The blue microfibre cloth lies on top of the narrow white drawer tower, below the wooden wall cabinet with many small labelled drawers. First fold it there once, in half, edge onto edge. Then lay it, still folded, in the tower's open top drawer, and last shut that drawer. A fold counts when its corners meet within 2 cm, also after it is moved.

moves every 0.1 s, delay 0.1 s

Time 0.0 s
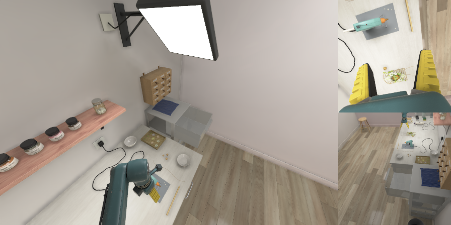C540 R474663297500600500584500446092e468606222 E533540

hold
B501500500
B504500500
B509500500
B513500500
B517500500
B522500500
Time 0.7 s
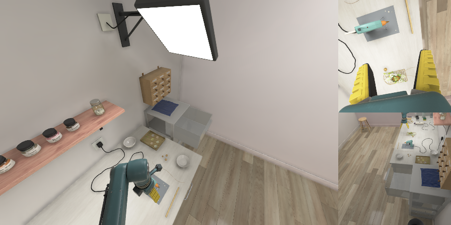C540 R474663297500600500584500446092e469606223 E533540

B526500500
B530500500
B534500500
B537501500
B541501500
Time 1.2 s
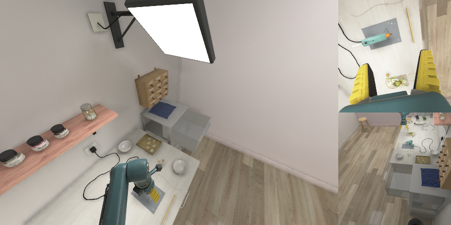C540 R473663297500600500584500446092e468606222 E533540

B545500499
B548500499
B551500500
B554500500
B557500500
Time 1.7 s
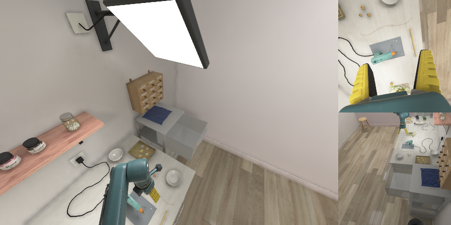C540 R473663297500600500584500446092e470606225 E533540

B560501500
B563501500
B565500500
B567500499
B569501499
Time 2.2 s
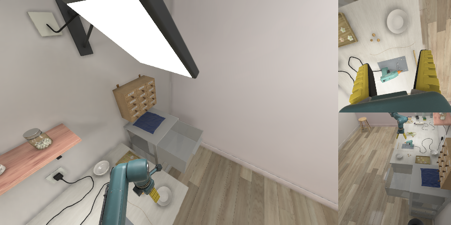C540 R474663297500600500584500446092e470606225 E533540

B571501500
B572500500
B573500500
B574501500
B574501500
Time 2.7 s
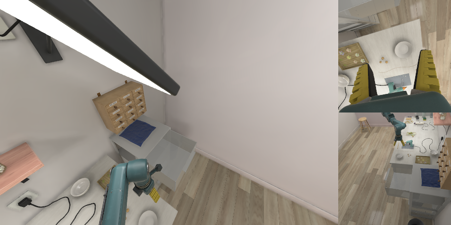C540 R474663297500600500584500446092e471606226 E533540

B575500499
B575500499
B575501500
B575501500
B575501500
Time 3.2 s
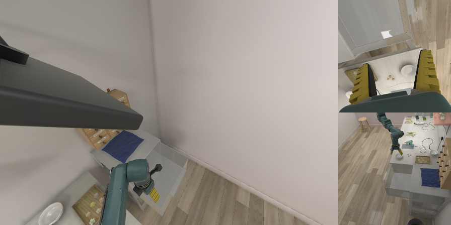C540 R473663297500600500584500446092e471606226 E533540

B574501500
B572500500
B571500499
B570501499
B568501500
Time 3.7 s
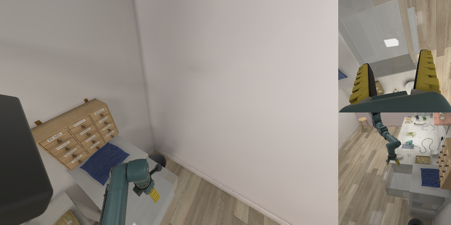C540 R474663297500600500584500446092e470606225 E533540

B565501500
B563501500
B561500500
B559500500
B556501499
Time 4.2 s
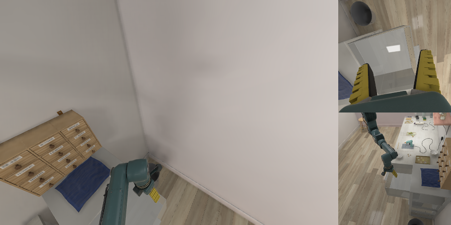C540 R474663297500600500584500446092e468606222 E533540

B553501499
B550501500
B546501500
B543500500
B539500500
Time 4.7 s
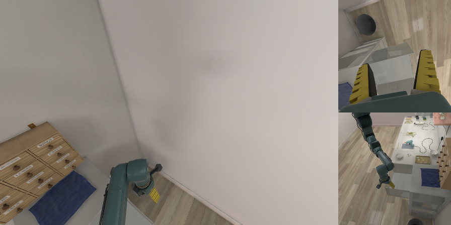C540 R473663297500600500584500446092e470606224 E533540

B535501500
B531500500
B528500500
B524501500
B519500500
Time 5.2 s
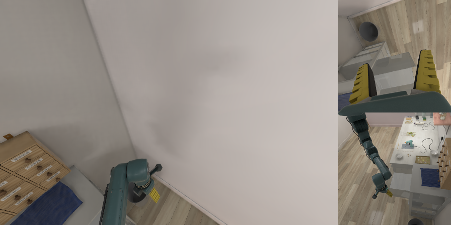C540 R474663297500600500584500446092e469606223 E533540

B515500500
B511500500
B506500500
hold
hold
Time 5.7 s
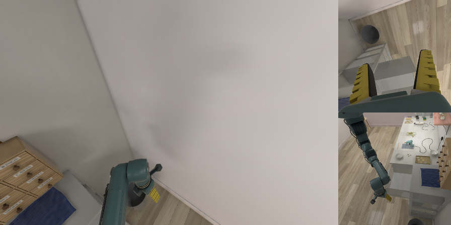C540 R474663297500600500584500446092e468606222 E533540

hold
hold
hold
E508501
E528505
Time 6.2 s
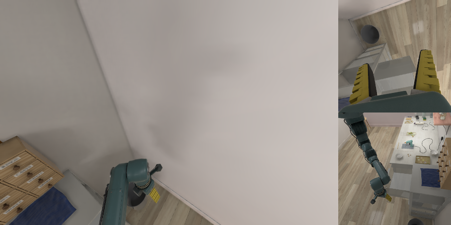C540 R474663297500600500584500445092e468606222 E533540

E557511
E589517
E617522
E639526
E652528
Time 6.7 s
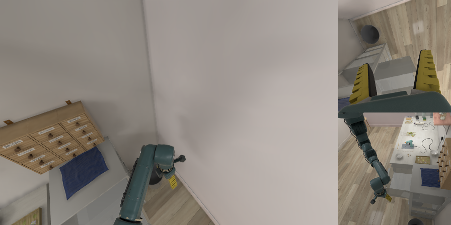C544 R503661303500600500556500417092e468605236 E556544

E655528
E649527
E633524
E608520
E576514
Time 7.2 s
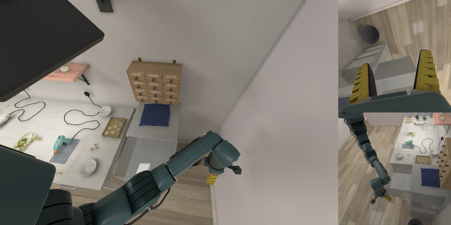C553 R554659281500600500480500402092e483602259 E602552

E543508
hold
hold
hold
hold
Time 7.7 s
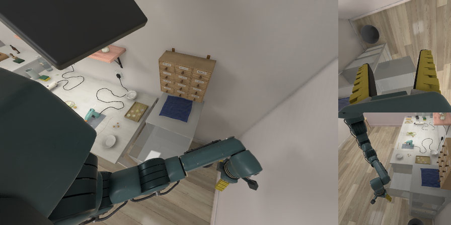C555 R563658270500600500460500408092e488601263 E613554

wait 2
R500500503500498500500
R500499507500496500500
R499499514500493499500
R499498521500490499495
R498497528500487499500
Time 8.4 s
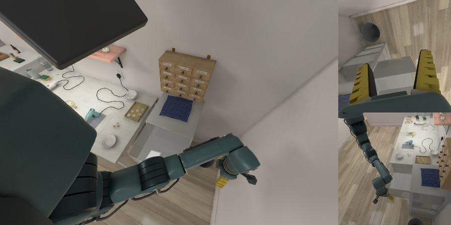C555 R563658274501600500468500405092e488601264 E613554

R499496532500484499495
R498497534500483499500
R499497535501482498497
R498497535501482498500
R497497534500483499497
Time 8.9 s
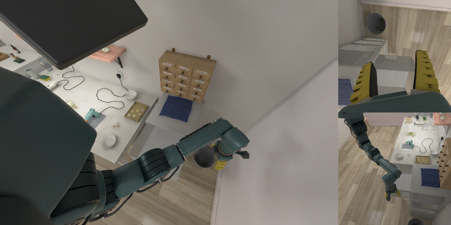C555 R562656292503600501498501400082e488601270 E613554

R496497535500483499500
R496497535500482498497
R495496534501482498500
R493497534501483499497
R492497535501483499500
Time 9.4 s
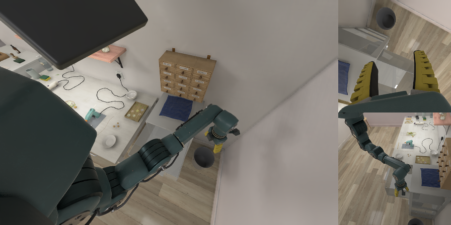C555 R560654311506600502531500405075e489599277 E613554

R491496535501483499497
R489496534501483499500
R487497534501482499497
R486497535502482499500
R486496535502483499497
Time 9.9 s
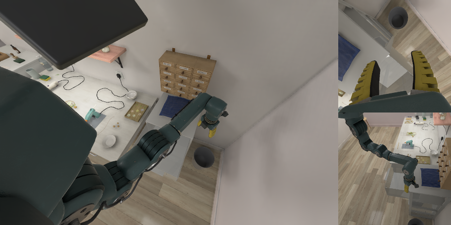C555 R554652330506600505560500420069e488597285 E613554

R484497535501483499500
R483497535501483499497
R482497534502483499500
R483496534502482499497
R482496534502482499500
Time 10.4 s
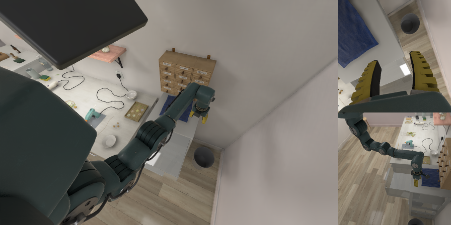C555 R544650351506599510585500447063e485594295 E613554

R483496533501483499500
R485498528501486500500
R488498524501489500497
R492499516501492500500
R495498510501495499500
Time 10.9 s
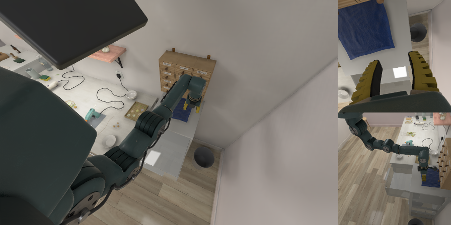C555 R537649365504599512595500468060e484591302 E613554

R498499504
hold
hold
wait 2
R500504500
R500512500e501507501
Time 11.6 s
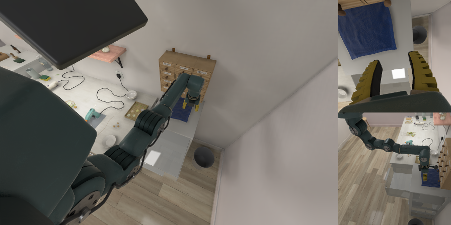C555 R536649366504599513596500471060e484590303 E613554

R500519500e501512501
R500516500e501514500
R500513500e501514500
R500513500e501513500
R500512499e501512500
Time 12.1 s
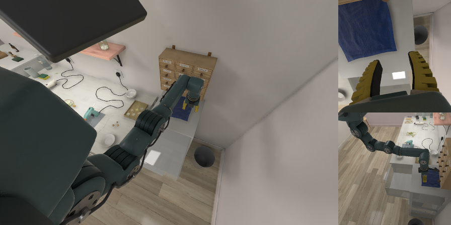C555 R536651367504599513596500471060e484591303 E613554

R500510500e501511500
R500510500e501511500
R500511500e501511501
R500512500e501511501
R500510500e501511500
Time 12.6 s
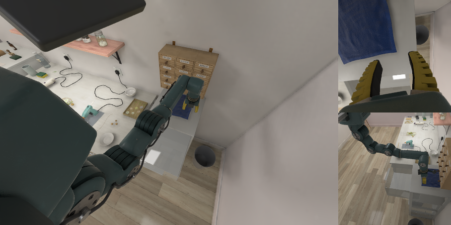C555 R536651366504599513596500471060e484591303 E613554

R500511500e501511500
R500510500e501511500
R500511500e501511500
R500510500e501511501
R500511500e501511501
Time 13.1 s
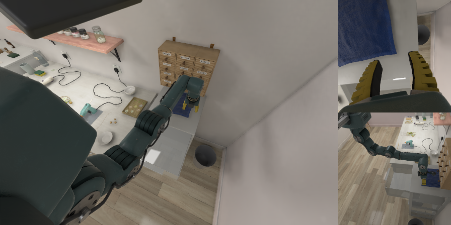C555 R536652366504599513596500471060e484592303 E613554

R500510500e501511500
R500507500e501509500
R500502500e501506500
Re500501500
Re501500500
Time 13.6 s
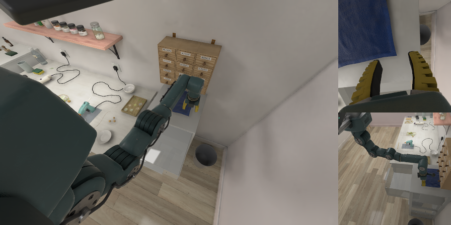C555 R536650367504599513596500471060e484591303 E613554

hold
R499501500500500500494
R500503501
R501509502499500501478
R502517504
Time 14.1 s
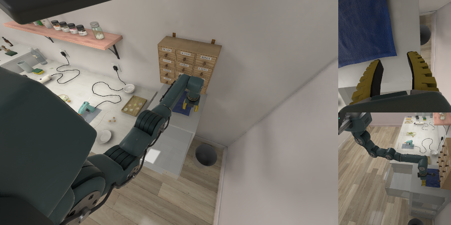C555 R536651367504599513596500471055e484591303 E613554

R503525507498501501481
R502528506
R503525505499501500500
R501520501
R500513501
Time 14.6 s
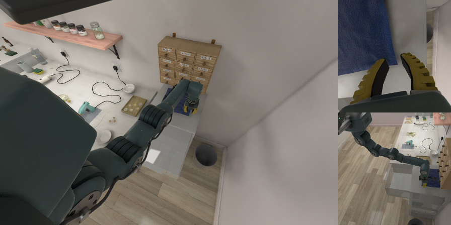C555 R537664369503600510595501470031e487590309 E613554

R500507501
hold
hold
hold
hold
R500502500
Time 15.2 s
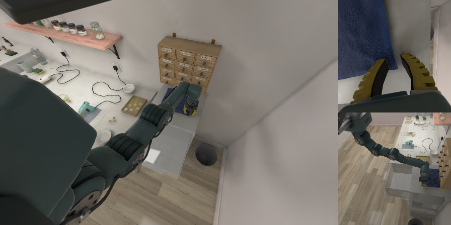C555 R537667370503599510595500470031e487590310 E613554

R500504500
R500505500
R500505500
R500505500
R500505500
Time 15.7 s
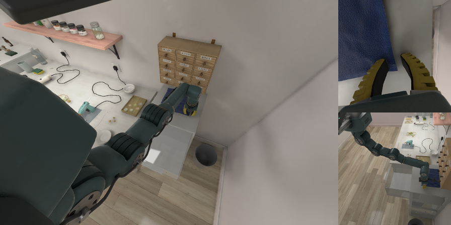C555 R537668370503599510595500470031e488590310 E613554

R500506500
hold
hold
hold
hold
R499507496
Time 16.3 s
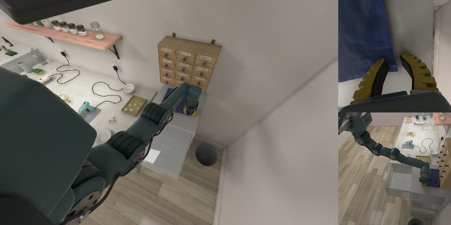C555 R538669370503599510595501470030e488590311 E613554

R499508495499501499475e497508497
Re497508497
R499508495
hold
hold
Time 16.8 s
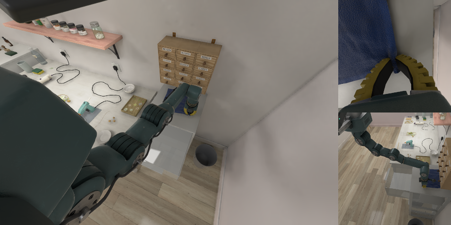C555 R538669370503599510595500469004e488591310 E613554

hold
hold
R499506496499500500497
hold
hold
R499505497499500500505
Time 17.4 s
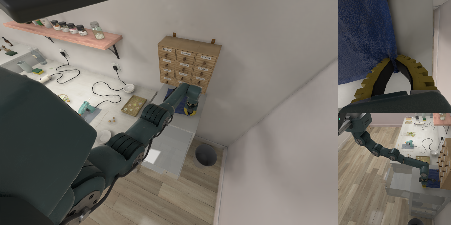C555 R538669370503599510595500469001e487591310 E613554

R497502497499500499500
R495497498
R491486500499500498500e490509494
R490474504499500497500e487508493
R486467505499500496500
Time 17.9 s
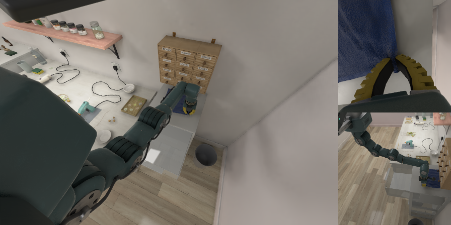C555 R535664370506599509595497469004e485593309 E613554

R484464505498500495500
R479466506497500494500
R476468508497500492500
R472470509497500491500
R470474510496500490500
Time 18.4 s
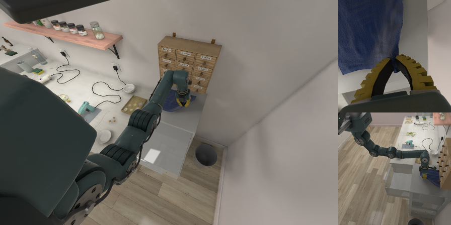C555 R524646373518598505594485469004e476594307 E613554

R467480511496500489500
R465487512496500488500
R464500511496500489500
R466512511496500489500
R470519509496500491500
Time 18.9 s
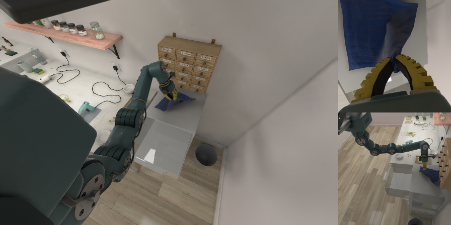C555 R504641380540592498588461472004e460595310 E613554

R475518508498500493500
R483514506499500495500
R490509503499500497500
R496503502
hold
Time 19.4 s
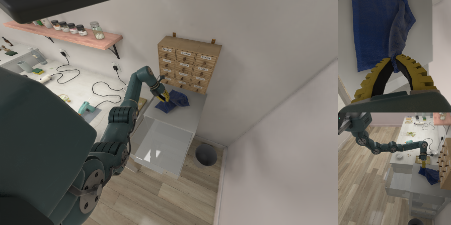C555 R496647383548588495584453473004e455595313 E613554

R500501500
hold
hold
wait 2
R496501500501501499500
R491503501503504497500
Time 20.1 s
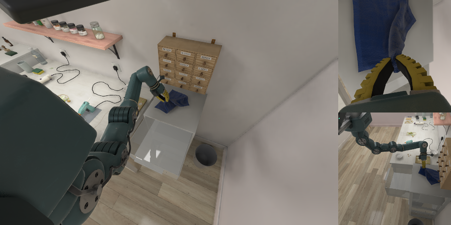C555 R496647383548588495584453472004e455595313 E613554

R484505502505507495500
R479507503507510494500
R476509503508511493500
R477511504507511492500
R480517506503507493500
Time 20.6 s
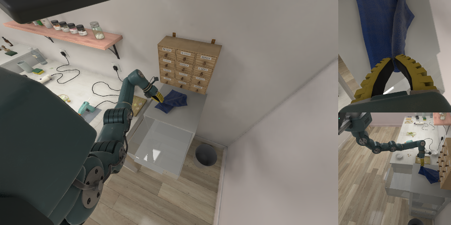C555 R484652384557582496571448452004e447597313 E613554

R484521508499502494500
R489520507498500496500
R493517505
R496513503499499500500
R498511500499499500524
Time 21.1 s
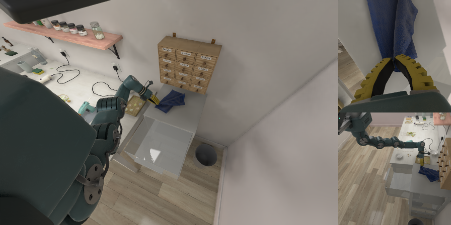C555 R479662387563578493566442452004e442589323 E613554

Re500508497
R500503499500500501500
hold
R500499501
R497497501
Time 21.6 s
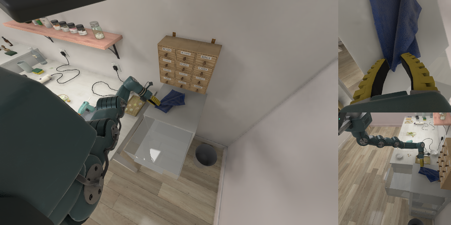C555 R478662387562578493567443452029e442591322 E613554

R494492501500500500511e497502497
R491484502500501500500e497511492
R490481499501502500500e497514491
R494486498503507502500e499504496
R499493498504513503512
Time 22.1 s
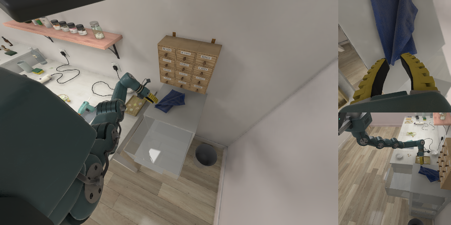C555 R474656387561579492565445448035e441595319 E613554

R503498498505516504500
R502498498506516505500
R502499497506516505500
R503497498507516504500
R504497498506517504500
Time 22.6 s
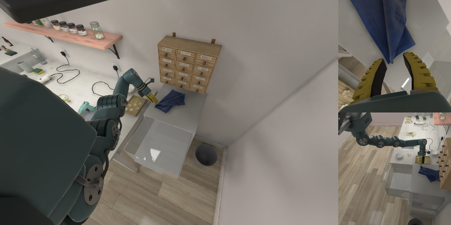C555 R476654386551585485549457424042e444590322 E613554

R504500496506517505500
R504498499507516505500e509506498
R505500496506516505500e509509497
R505499497506516505500e510506497
R505498498506516504503
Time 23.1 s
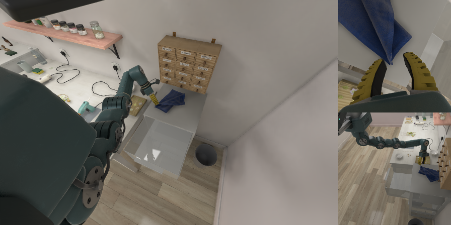C555 R478653385539590481529469409042e448591322 E613554

R505499497506516504500
R505499497506516505500
R505498497506517505500
R505498497506517505500
R505499497506516505500
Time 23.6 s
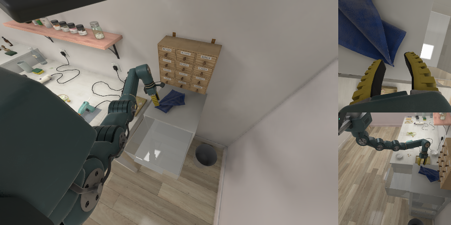C555 R480653383525595483501482402046e453594320 E613554

R505499497506516504500
R505499498506516504500
R505499498506516505500
R506499497506516505500
R505499497506516505500
